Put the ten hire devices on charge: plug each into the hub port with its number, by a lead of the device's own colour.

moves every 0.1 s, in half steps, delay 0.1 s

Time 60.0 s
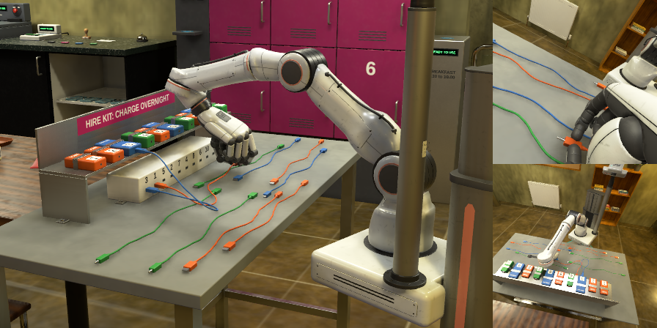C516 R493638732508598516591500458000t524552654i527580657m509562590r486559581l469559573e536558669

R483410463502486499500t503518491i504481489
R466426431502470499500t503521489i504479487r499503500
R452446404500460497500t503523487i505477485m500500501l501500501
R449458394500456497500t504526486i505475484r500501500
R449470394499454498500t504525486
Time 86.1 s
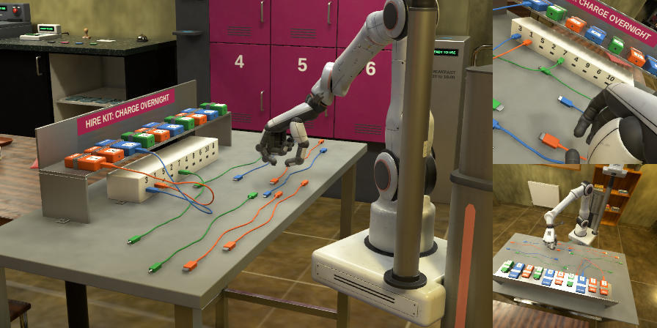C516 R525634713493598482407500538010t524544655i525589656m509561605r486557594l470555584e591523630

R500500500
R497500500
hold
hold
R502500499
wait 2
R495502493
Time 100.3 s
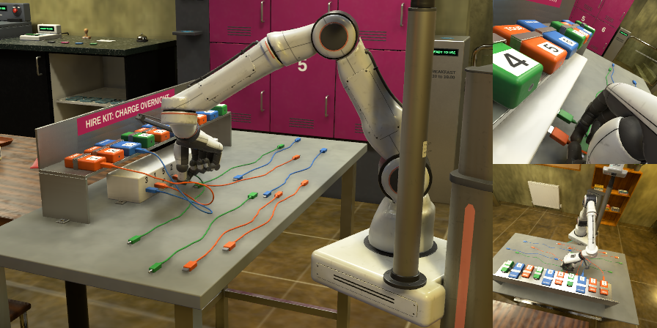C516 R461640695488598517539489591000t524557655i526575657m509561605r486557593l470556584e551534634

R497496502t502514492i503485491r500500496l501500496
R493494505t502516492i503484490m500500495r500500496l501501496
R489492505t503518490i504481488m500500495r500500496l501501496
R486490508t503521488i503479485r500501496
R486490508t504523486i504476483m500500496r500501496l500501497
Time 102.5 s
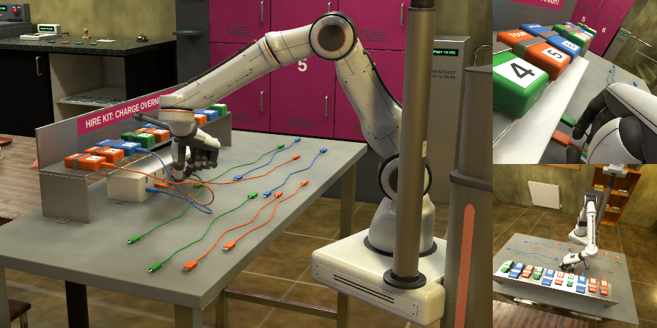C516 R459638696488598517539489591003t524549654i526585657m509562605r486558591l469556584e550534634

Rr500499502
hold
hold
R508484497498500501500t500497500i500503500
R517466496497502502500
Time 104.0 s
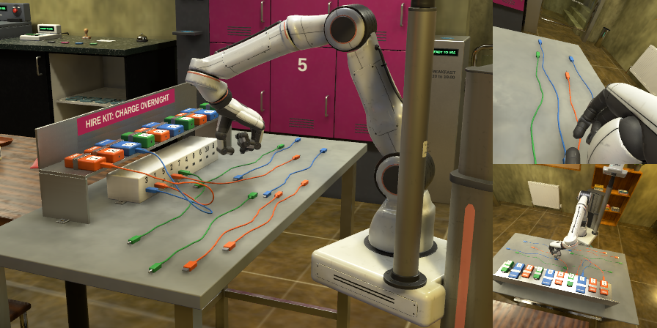C516 R496627720492598516590501543007t524547654i525587657m509562605r486557594l470556584e560531644

R588502589500564497500
R588506589500564497500
R588508589500564497500
R585512589502562499500
R580518581502556499500
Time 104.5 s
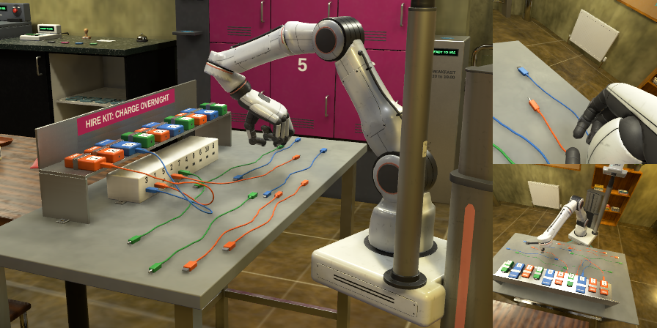C516 R520628744503598517599500484007t524547654i525587657m509562605r486557594l470556584e555540662

R569522569502548499500
R548524547502534499500
R529524526502520499500
R511514509
hold
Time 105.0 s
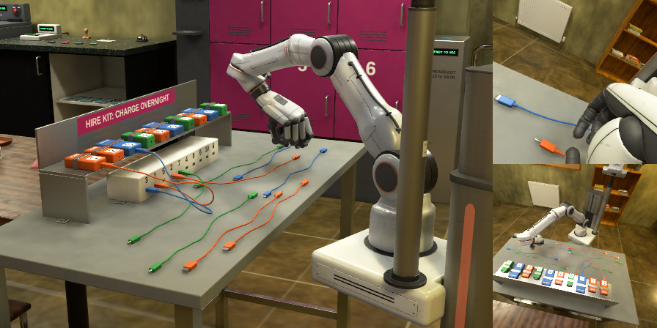C516 R536634760510598515585499448007t525547654i525587657m509562605r486557594l470556584e555552679

hold
hold
hold
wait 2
R499498498
hold
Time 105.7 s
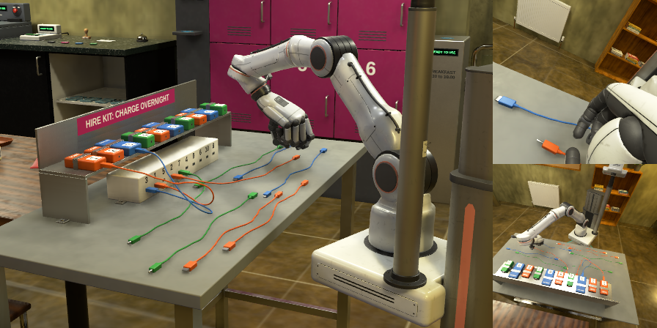C516 R536634760510598515585499447007t525547654i525587657m509562605r486557594l470556584e555552680

hold
R502500499
hold
R502500503
R507504510
R511510519500498500500
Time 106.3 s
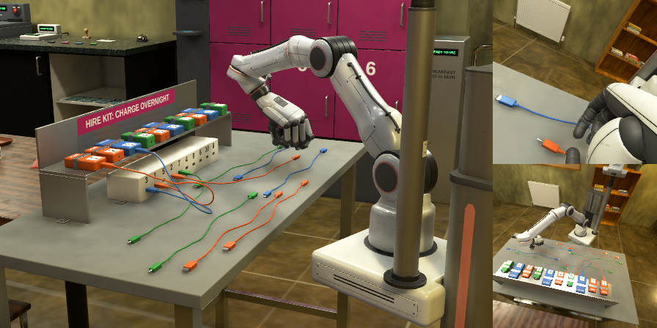C516 R536635760510598515585499447007t525547654i525587657m509562605r486557594l470556584e555552680

R515516528
R514524527500498500500
R512534516
R506534508
R501526502
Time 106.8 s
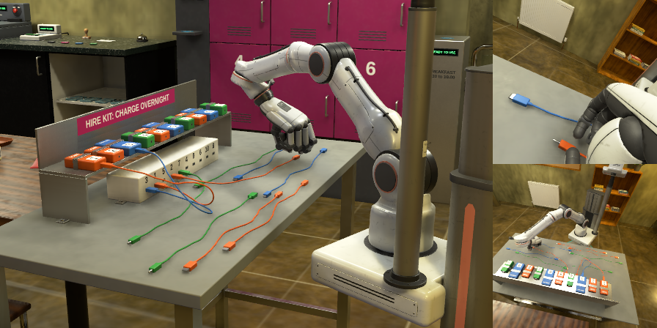C516 R539641767510598515586499449007t525547654i525587657m509562605r486557594l470556584e555557684

R500514497
hold
hold
hold
R500500500
hold
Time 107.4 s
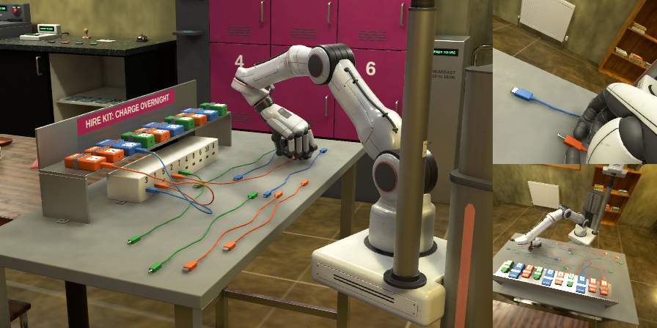C516 R539645767510598515586499449007t525547654i525587657m509562605r486557594l470556584e555557685

R502500499
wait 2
Rt500506500i501495500
hold
Ri501495500
Rt500498500i499500500
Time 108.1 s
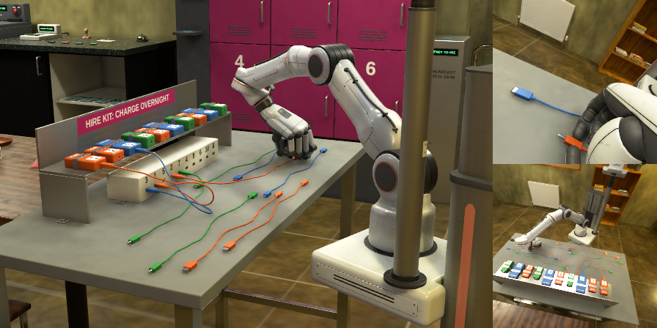C516 R539645767510598515586499449000t525551654i526584657m509562605r486557594l470556584e555557685

Rt501507496i501491495m500500498r500500498l501500498
Rt502517491i503483490m500500495r500500496l501500496
Rt503524487i505477486r500500496
Rm500500495r500500496l501501496
Rt503524487i505477486m500500496r500500496l501501496
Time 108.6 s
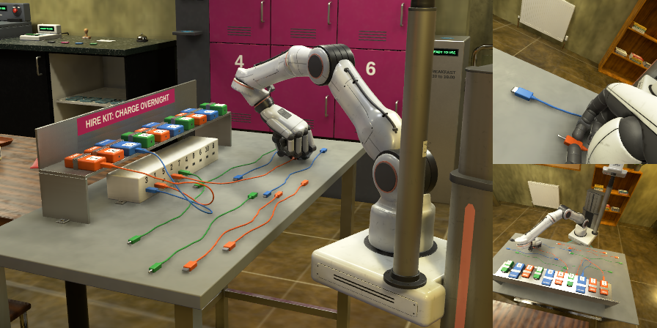C516 R539645767510598515586499449000t525552653i526581656m509562601r486557590l470556581e555558685

Rt503520490i504480489m500500496r500500496
Rt502516492i503484491m500500496r500501496l500501497
Rt501512495i502488494m500500496r499501496l500501497
Rt501510495i502490494m500500496r499501496l500501497
Ri502490495m500500496r499501496l500501497
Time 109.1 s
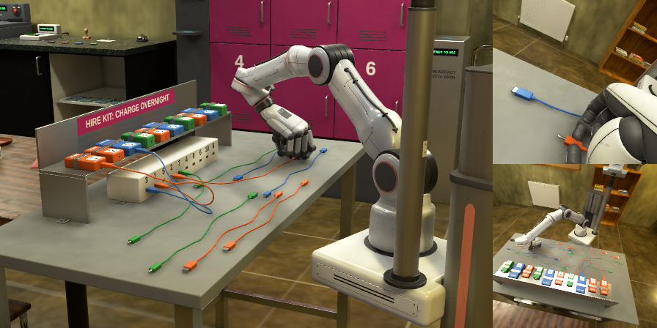C516 R539645767510598515586499449000t525552654i526581656m509562594r486557584l470558576e555557685

R502492499
R502480499m500501497r500502498l500501498
R502458499
R502436499
R496418491500496500500m500501500r499502499
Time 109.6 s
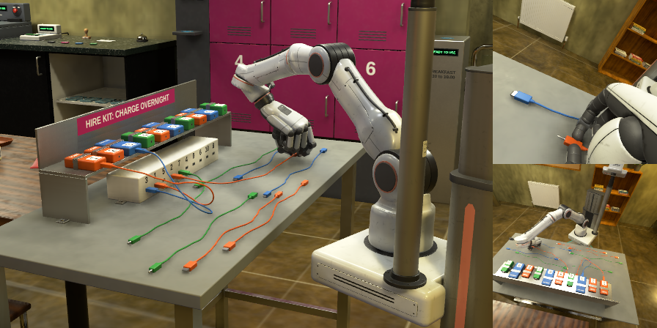C516 R539641767510598515586499449000t525552654i526581656m509563589r486559580l469559572e555556684

R485406479500492500500t502513494i503487493
R468412454500484500500t502516492i503485491
R445432426500472500500t502518491i503482490
R431454407499464498500t503520489i503480488
R425466398500460497500t504523487i505478486
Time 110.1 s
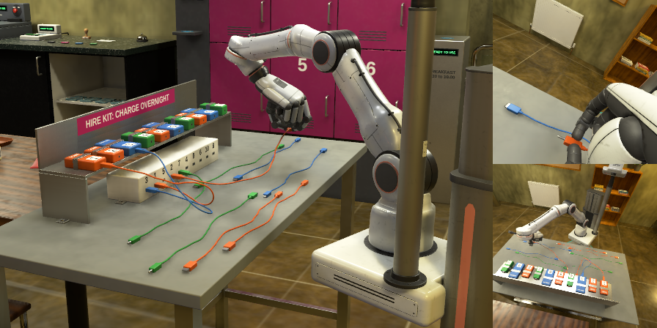C516 R532619758507598516592500460000t524552654i526581656m509564589r485560579l469559572e556546673

R427472400500460500500t504524486i505477485
R425476398500462500500t504525486i505476485
R425478398500462500500i505476485
R426482400497460500500
R427484400497460500500
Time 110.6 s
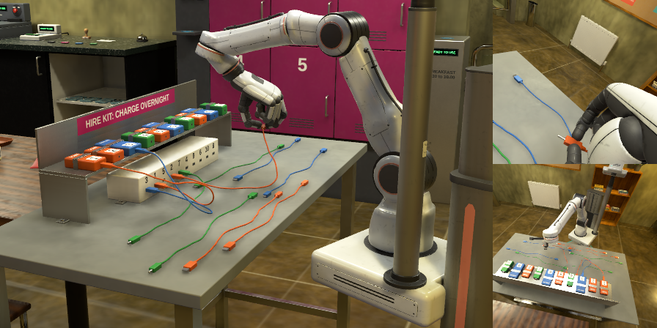C516 R513612734502598519600499493000t525552654i526581656m509564589r485560579l469559572e558535652

R426486400498460501500
R426486400498460501500
R427484400498460501500
R425486401497460502500
R425488401497460502500
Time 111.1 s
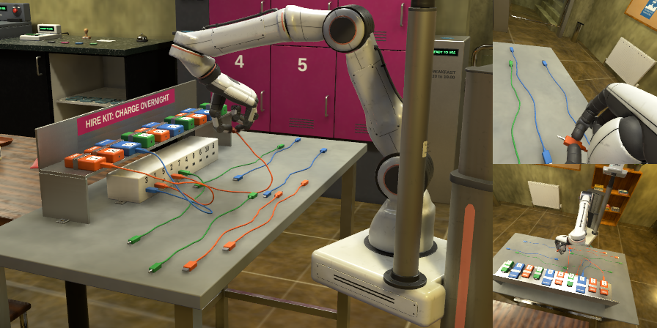C516 R490608704495598518594498534000t525553654i526581657m509564589r485560579l469559572e559531639

R424490404498460501500
R423490402498460501500
R422490404500460503500
R422490404498460504500
R423492405497460502500
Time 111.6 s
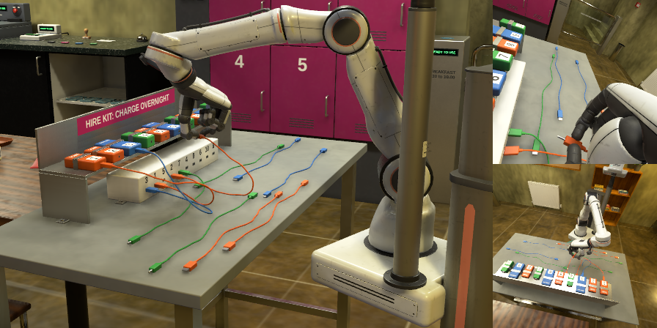C516 R468606677489598515575498566000t525553654i526581657m509564589r485560579l469559572e556531630

R421492409498460501500
R417498411500460503500
R416504417498462504500
R425518443497472502500
R435534485497484502500
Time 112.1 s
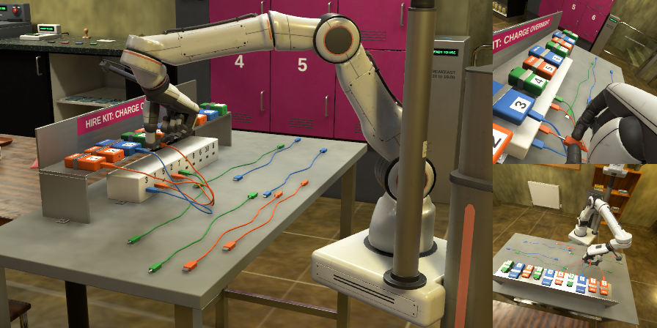C516 R448605654486598510549498587000t525553654i526581657m509564589r485560579l469559572e548535622

R449538512
R465526520
R480512514
R491502509
Rt503523488i504477486m500500499
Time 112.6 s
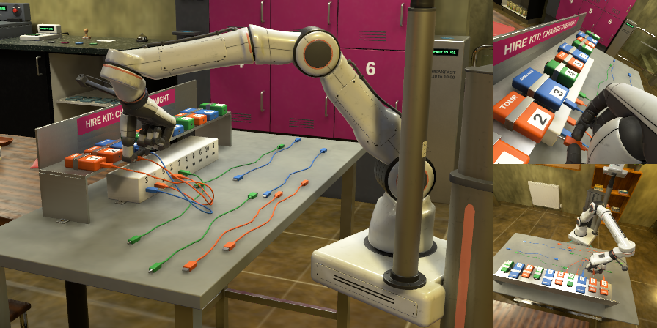C516 R434613650485599508539499592000t525553654i526581657m509564589r485560579l469559572e538542621

R502498503t503519490i503481489m500501498r500502499l500501499
R504498502501500502500t502515493i502485492m500501497r500502498l500501498
Rt502511495i500488493m500501498
R503498500m500500501l501500500
Ri502488494r500500501l501499501
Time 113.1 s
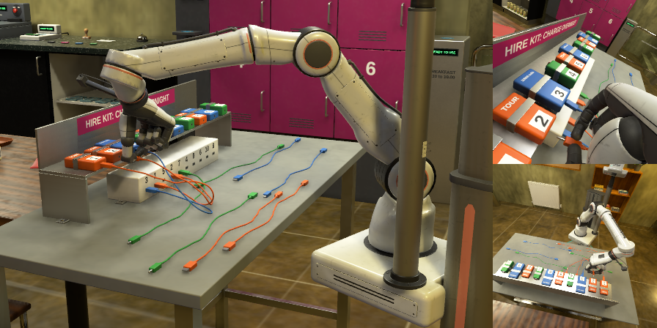C516 R433613651484598508539499592000t524553654i526581657m509565586r486562578l468561570e538542621

hold
R504498502
hold
hold
hold
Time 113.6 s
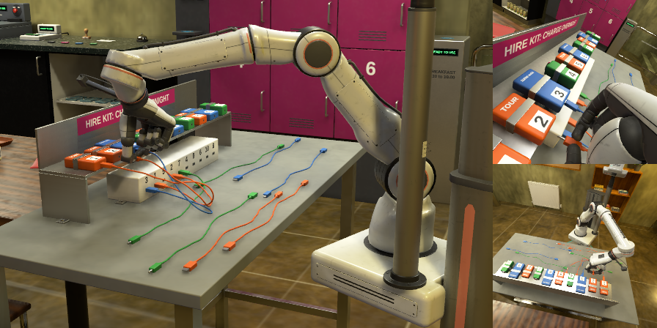C516 R433613651484598508539499592000t525552654i526581657m509565588r486562579l469560571e538542622

R493498505502510499500
R487498509503516498500
R486502508502512499500t502513494i502487493m500499501l501500501
R492498506t503515492i503485491r500499500
R495496503t503518491i504482490
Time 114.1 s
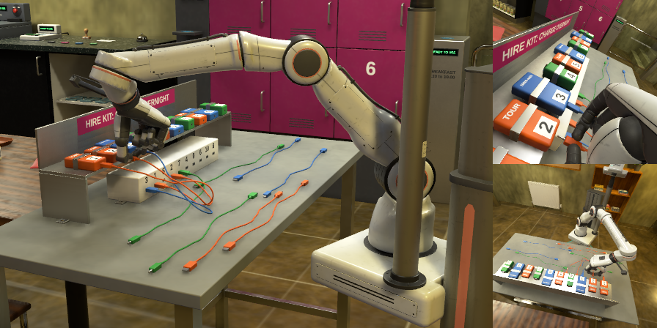C516 R430613653485598510547498588000t525552655i526581657m509564589r486562579l469560572e532546621

R497498502t503519490i504481489
R497498502t503519490i500481488
R496498501t504521488i497479486
R498498501
Rt505524487
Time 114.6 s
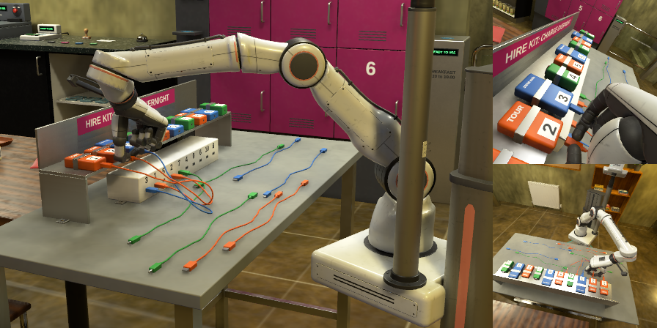C516 R429613653485598510547498588000t524552655i526581657m509564589r486561579l469560572e531548622

Rt505526485i505475484
R500498503
hold
Ri505475484
hold
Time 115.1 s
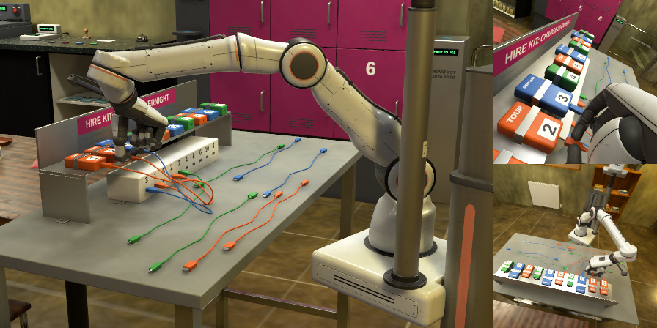C516 R429613653485598510547498588000t524553655i527581657m509564589r486561579l469560572e531548622

hold
hold
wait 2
R500498503
R497498502
hold
